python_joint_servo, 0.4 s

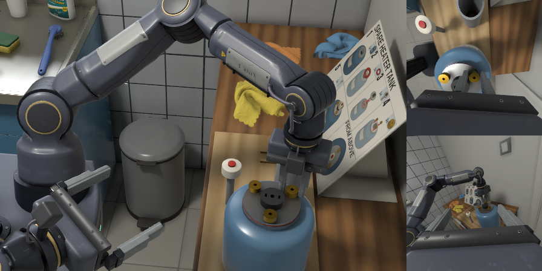R joints 5 -34 -12 143 67 56 81, 299 -138 1173, 63 77 -14, 74 -64 -21, 110. L joints 9 53 47 69 126 -86 118, 564 105 981, 0 0 -100, 97 -23 0, 29. Torso joints 504. Base. Camera 448 -664 1773, -6 75 -66, 100 10 2
right.servo_j([0.091, -0.599, -0.213, 2.492, 1.173, 0.972, 1.409])
right.gripper.move(0.110)
left.servo_j([0.150, 0.931, 0.828, 1.212, 2.201, -1.493, 2.051])
left.gripper.move(0.029)
torso.move(0.504)
base.move(0.000, 0.000, 0.000)

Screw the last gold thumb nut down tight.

right.servo_j([0.091, -0.599, -0.212, 2.492, 1.173, 0.972, 1.410])
left.servo_j([0.179, 0.974, 0.920, 1.200, 2.125, -1.540, 1.502])
left.gripper.move(0.020)
